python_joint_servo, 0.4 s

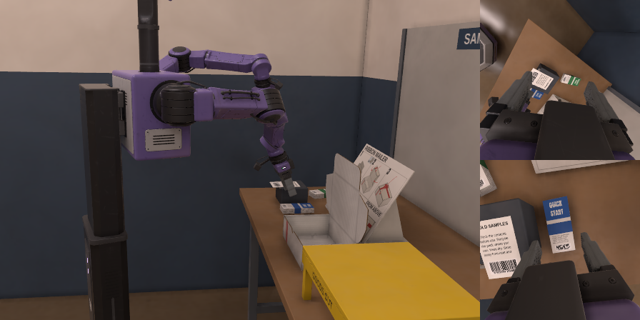R joints 91 -2 55 65 63 68 -106, 591 10 90, 35 -11 -93, -29 -96 0, 71. L joints 121 40 62 86 69 94 -68, 612 249 358, 26 13 -96, 95 12 28, 94. Torso joints 827. Base. Camera -292 -1394 603, 42 88 -24, 91 -42 2
right.servo_j([1.582, -0.033, 0.963, 1.143, 1.100, 1.181, -1.846])
right.gripper.move(0.071)
left.servo_j([2.108, 0.701, 1.086, 1.506, 1.210, 1.642, -1.195])
left.gripper.move(0.094)
torso.move(0.827)
base.move(0.000, 0.000, 0.000)

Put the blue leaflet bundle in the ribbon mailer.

right.servo_j([1.374, -0.127, 0.945, 0.809, 1.124, 1.076, -1.965])
left.servo_j([2.110, 0.703, 1.086, 1.509, 1.210, 1.642, -1.194])
